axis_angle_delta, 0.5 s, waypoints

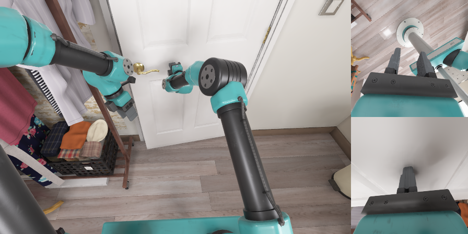R 909 -22 931, 96 27 0, 1 -1 -100, 0. L 487 163 990, -15 -30 -94, -57 -75 33, 40. Camera 47 -3 1496, 64 -3 -77, -4 -100 0

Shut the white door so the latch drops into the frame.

right position: 6.2 0.6 0.0; rotation: 0.01 0.00 -1.00 6.7; gripper: 0.0
left position: 0.0 0.0 0.0
